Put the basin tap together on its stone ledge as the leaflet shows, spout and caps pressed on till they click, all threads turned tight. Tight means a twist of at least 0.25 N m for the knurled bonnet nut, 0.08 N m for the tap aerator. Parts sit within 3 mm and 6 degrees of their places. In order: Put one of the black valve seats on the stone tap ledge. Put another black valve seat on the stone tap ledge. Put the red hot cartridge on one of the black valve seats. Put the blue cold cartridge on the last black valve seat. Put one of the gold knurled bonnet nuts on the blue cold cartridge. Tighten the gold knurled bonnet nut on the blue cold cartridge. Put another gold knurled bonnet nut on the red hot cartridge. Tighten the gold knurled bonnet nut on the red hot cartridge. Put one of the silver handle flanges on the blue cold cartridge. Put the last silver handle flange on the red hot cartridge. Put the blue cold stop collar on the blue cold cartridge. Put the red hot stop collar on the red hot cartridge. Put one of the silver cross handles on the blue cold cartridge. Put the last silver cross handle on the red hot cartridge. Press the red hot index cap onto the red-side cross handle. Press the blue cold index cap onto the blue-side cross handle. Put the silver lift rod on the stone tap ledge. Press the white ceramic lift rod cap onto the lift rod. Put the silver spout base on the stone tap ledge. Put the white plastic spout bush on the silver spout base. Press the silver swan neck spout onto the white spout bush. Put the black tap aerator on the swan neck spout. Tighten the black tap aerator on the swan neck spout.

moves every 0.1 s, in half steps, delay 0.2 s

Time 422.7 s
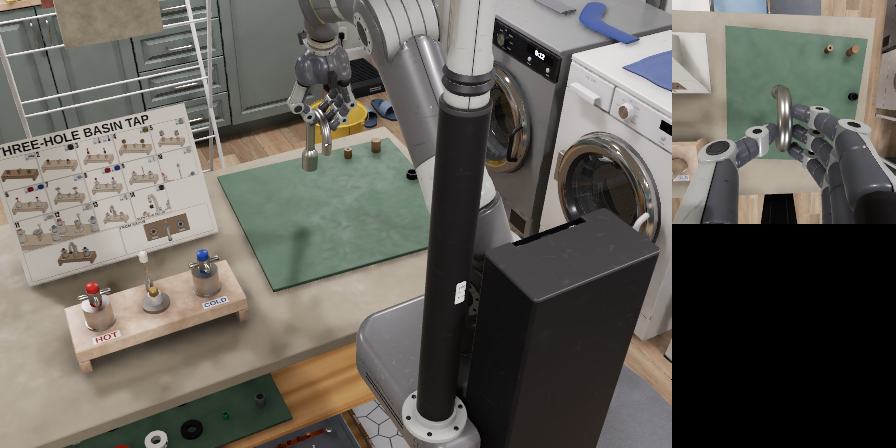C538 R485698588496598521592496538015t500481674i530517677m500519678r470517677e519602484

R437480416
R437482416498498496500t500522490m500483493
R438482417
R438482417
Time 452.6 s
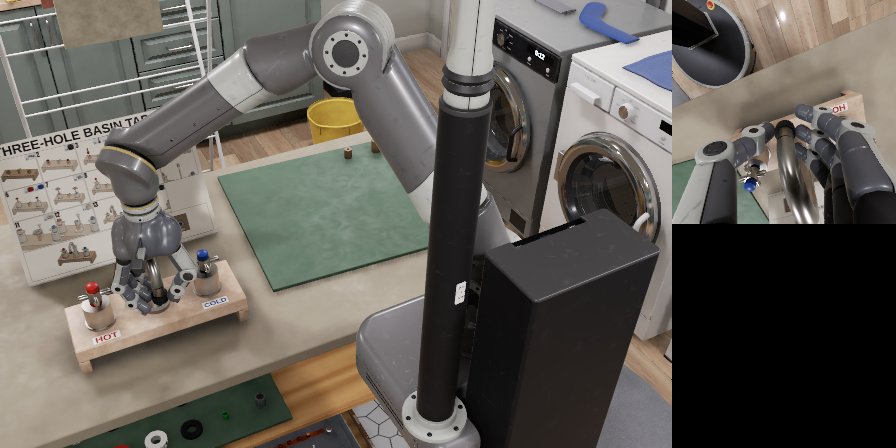C538 R418726485500600500400500495026t500476676i530522678m500525678r470523678e504607477

R499500503500408500500t500507498i500496499m500495499r500497499
R498500501500398500500
R498500501500396500500m500495499r500498500
R498500501500396500500m500494499r500498500
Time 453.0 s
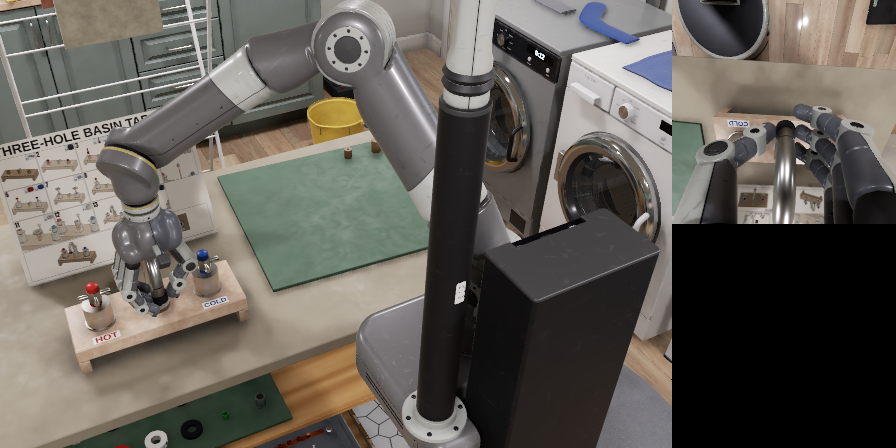C538 R418726486500600500420500440023t500478675i530519677m500525678r470521677e505608482

R497500499500396500500
R497500499500422500500t500502499m500497499r500499500
R499500498500464500500t500500499m500501500r500501500
R499500498500514500500t500498500i500502500m500502500r500503500
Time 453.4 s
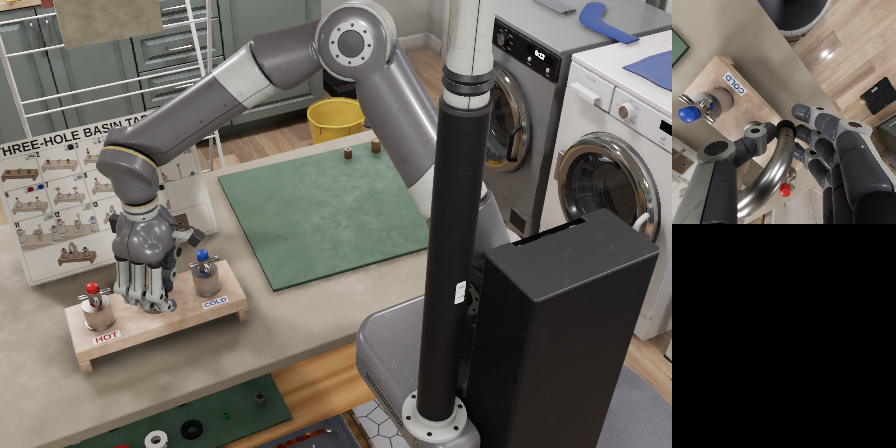C538 R418726486500600500485500401023t500478675i530518677m500524678r470519677e505610487

R502500499500562500500t500497500i500504500m500503500r500505500
R502500499500588500500t500498500m500503500
R504500498500600500500r500502500
R502498499500604500500i500502500m500499500
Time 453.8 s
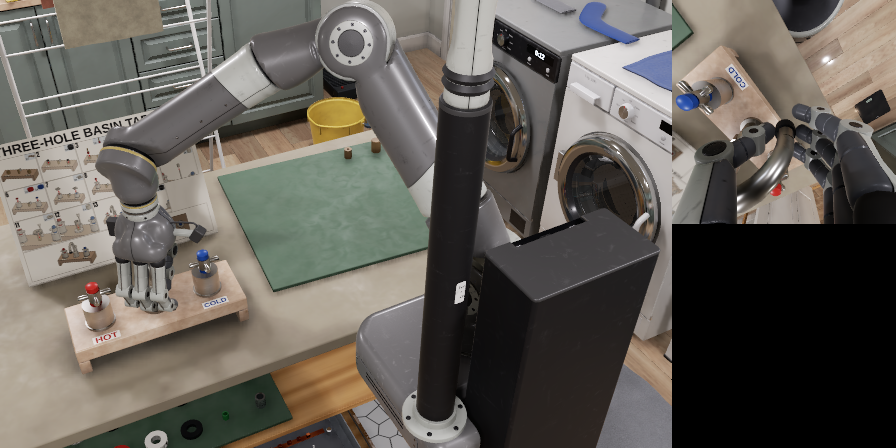C538 R418726486500600500464500407028t500475675i530520677m500527678r470522677e505609485

R502498499500604500500t500499501i500503501m500498500r500501501
R502500499500580500500t500498501r500502501
R502500499500538500500i500503501
hold
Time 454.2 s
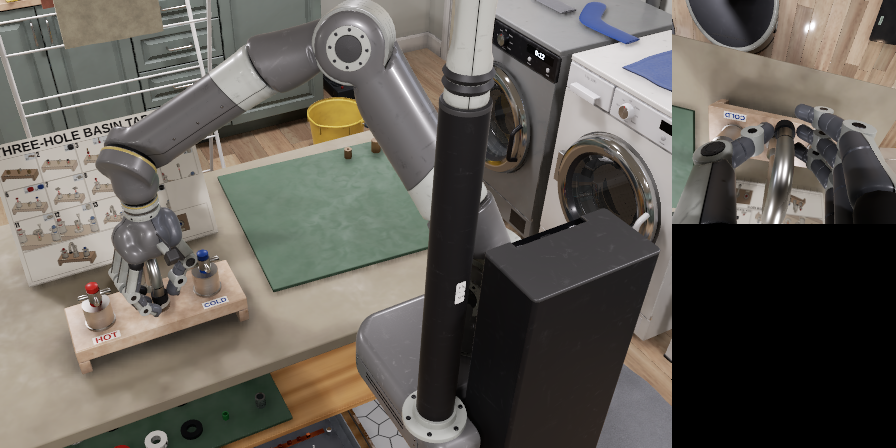C538 R418725485500600500409500458029t500474675i530523678m500527678r470524678e504608479

R501500502t500499500r500501500
hold
R500500500500518500500t500502500i500499500m500498500r500499500
R500500500500554500500t500505498i500497499m500497499r500497499
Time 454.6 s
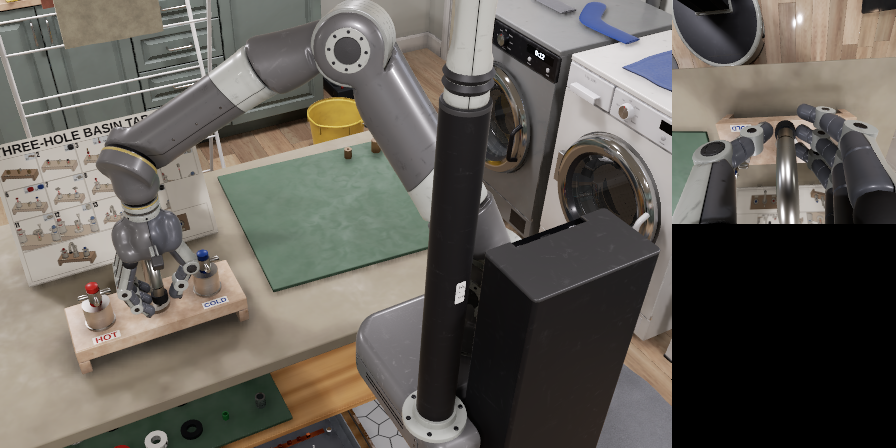C538 R419726485500600500406500467030t500473676i530525678m500526678r470525678e504608479

R500498500500558500500t500501500i500499500m500499500r500499500
Rt500502499i500499500m500498499r500499500
R502500499500488500500t500504499i500498500m500497499r500499500
R501500502500458500500t500506498i500497499m500496499r500497499
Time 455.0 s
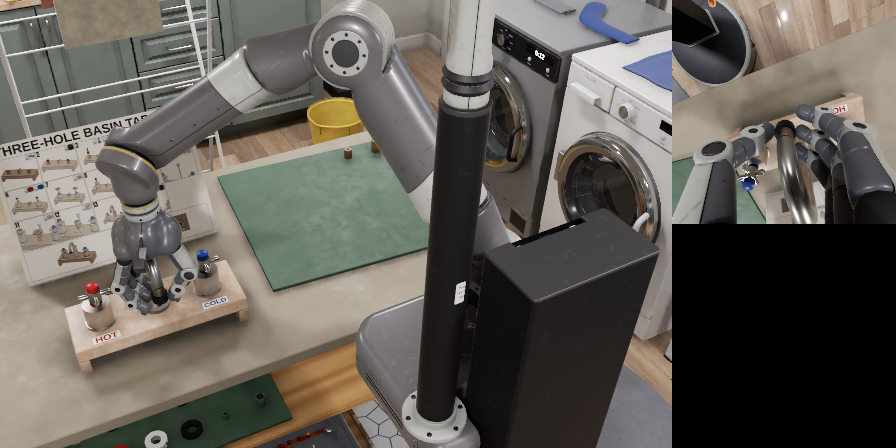C538 R418725485500600500400500497027t500475675i530524678m500525678r470524678e504607477

R500500500500432500500
R500500500500410500500t500505499i500497499m500495499r500497499
R500500500500400500500
R498500501500398500500m500495499
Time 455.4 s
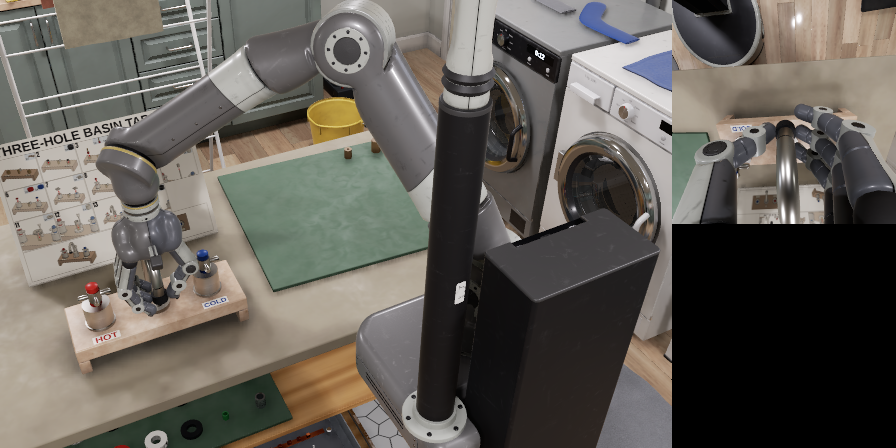C538 R418726485500600500413500451024t500478675i530521677m500525678r470521677e505608480

R498500501500396500500t500505499m500494499
R498500501500396500500i500499500r500499500
R498500501500416500500t500503499m500497499
R500500500500456500500t500500499i500501500m500500499r500501500
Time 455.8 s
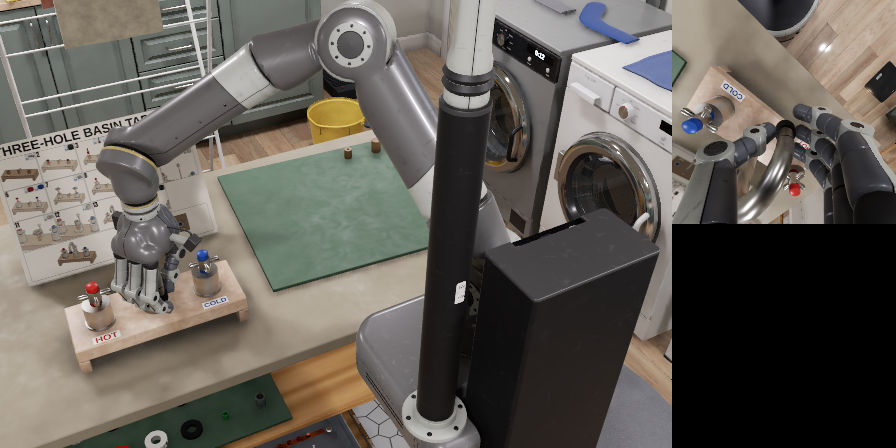C538 R418725486500600500465500406023t500478675i530520677m500524678r470520677e505609484

R499500498500504500500t500498500i500502500m500501500r500502500
R502500499500552500500t500498500i500503500m500502500r500503500
R502500499500584500500
R502500499500598500500
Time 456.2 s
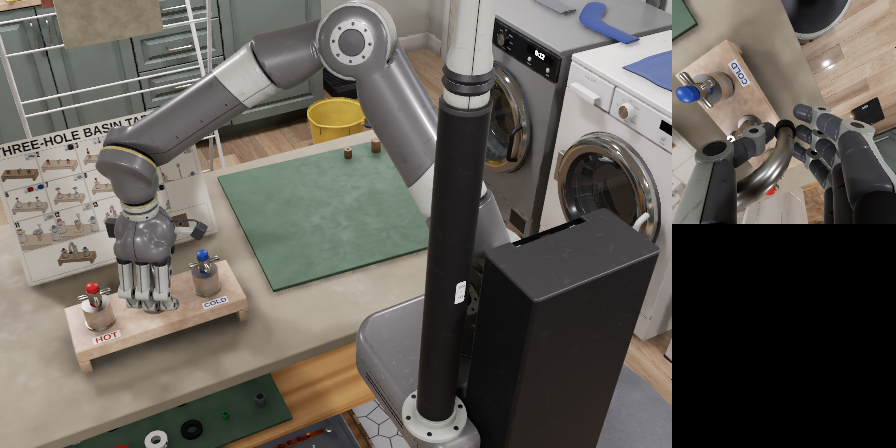C538 R418725486500600500476500403026t500476675i530521677m500526678r470521677e505610486

R502500499500602500500m500499500
R502500499500604500500m500499500
R502500499500602500500t500499501i500502501r500503501
R501498497500594500500t500502500i500501501m500498500r500501501
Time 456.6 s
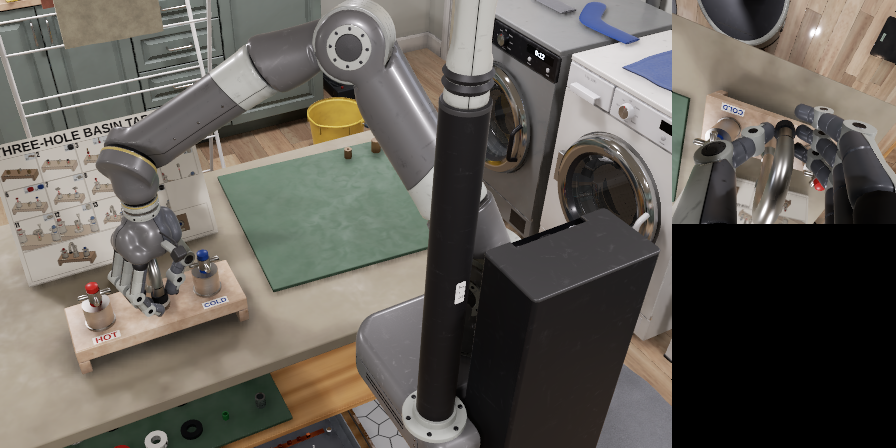C538 R418726485500600500415500448027t500475675i530522677m500526678r470522677e504608480

R501498497500572500500t500505499i500499500m500497499r500499500
R502500499500534500500t500507498i500497500m500496499r500497500
R501500502500496500500i500497499
R499500503500464500500i500497500m500495499r500497500
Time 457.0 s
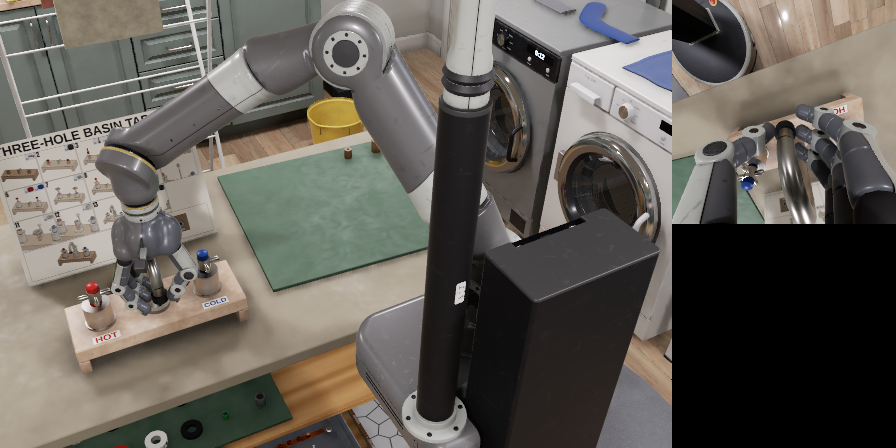C538 R419726485500600500400500498025t500477675i530522677m500525678r470523677e504607477

R499500503500438500500t500505499m500494499
R499500503500414500500
R499500503500398500500i500499500r500499500
R499500503500396500500t500506498i500498499
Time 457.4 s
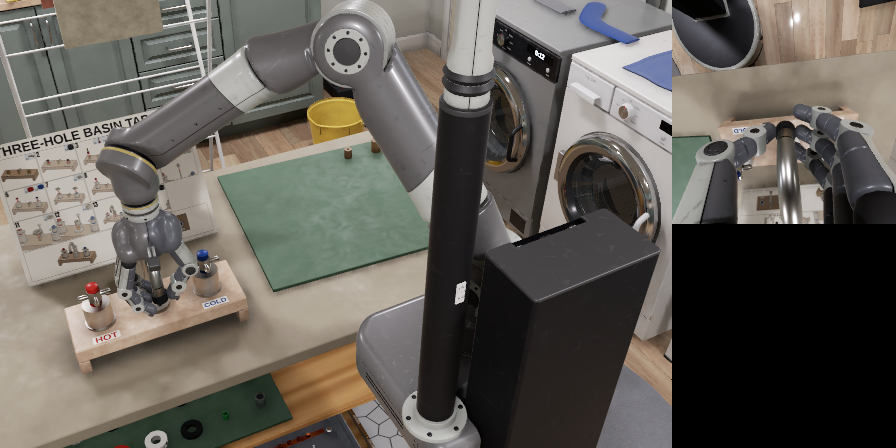C538 R419726485500600500411500455024t500478675i530519677m500525678r470520677e504608480

R496500502500396500500m500494498r500499499
R496500502500394500500i500499500m500493498r500499500
R496500500500406500500t500504499m500496499
R497500499500446500500t500501500m500499500r500500501
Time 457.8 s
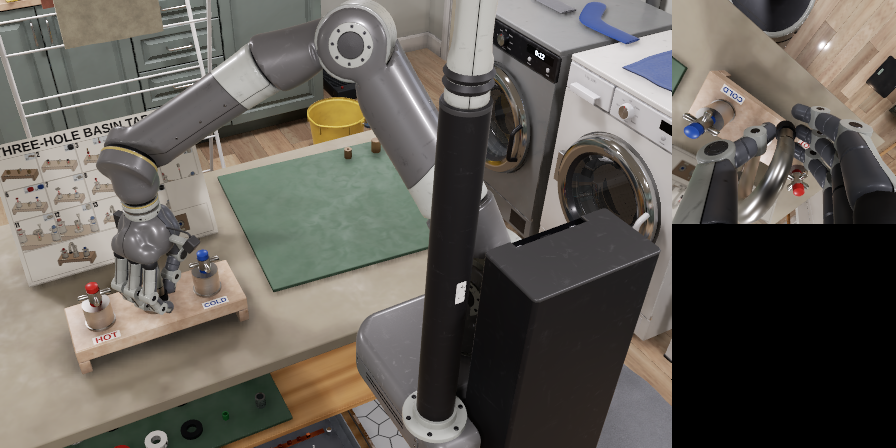C538 R418725486500600500470500405023t500478675i530518677m500525678r470519677e505609485

R499500498500494500500t500499500i500502500m500501500r500502500
R499500498500542500500t500497500i500503500m500503500r500503500
R499500498500578500500t500497500i500504500m500503500r500504500
R501500497500596500500
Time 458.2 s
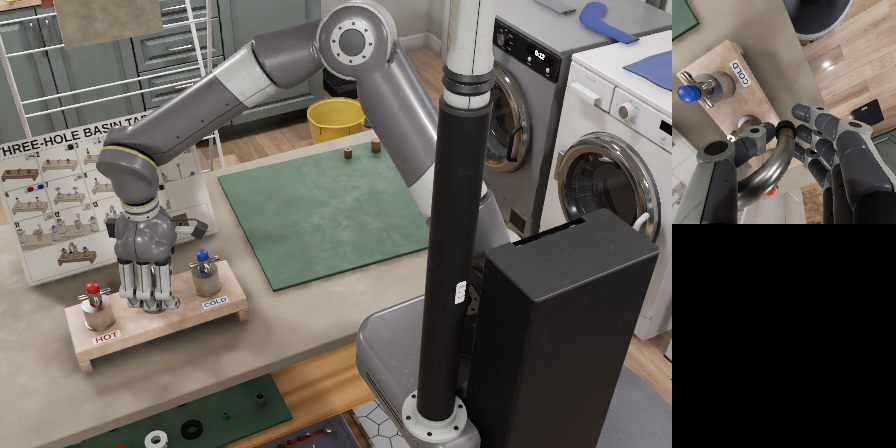C538 R418725486500600500479500402027t500476675i530519677m500526679r470520677e505610486

R504500498500602500500m500499500
R502498499500604500500
R502500499500594500500t500499500i500502500r500502500
R502500499500554500500t500498500i500503500
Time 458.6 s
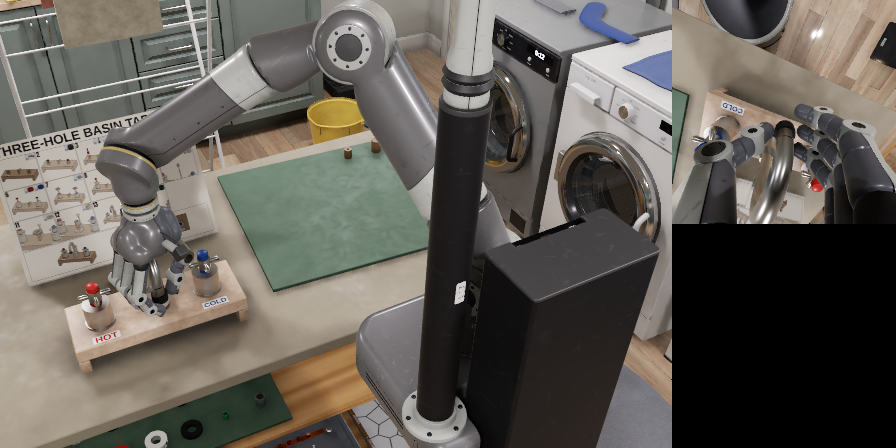C538 R418725485500600500423500436030t500474676i530522677m500528679r470523677e505608482

R502500499500516500500i500503501m500499500
R501498502500502500500
Rr500501501
R500500500500508500500
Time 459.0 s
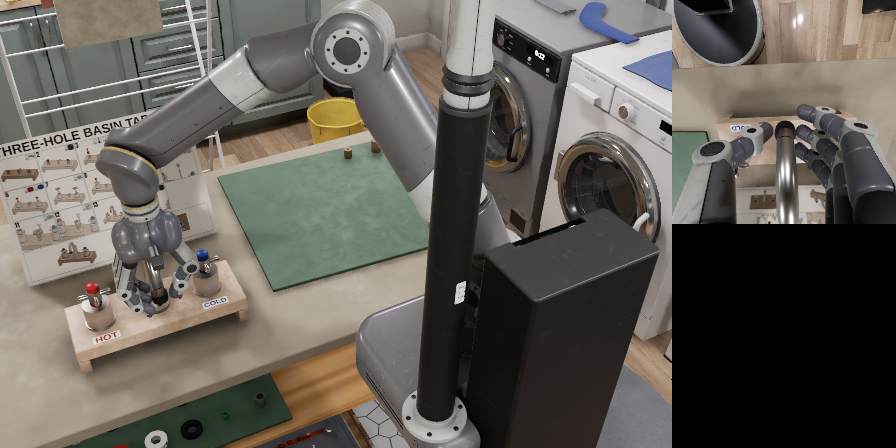C538 R419725485500600500406500466030t500473676i530525678m500526678r470525678e504608479

R500500500500540500500t500503499i500499500m500497499r500499500
R502500499500562500500t500504500i500496500m500495500r500496500
R501500497500542500500i500495500m500495500r500495500
R500500500500504500500t500500501i500500499m500499500r500499500
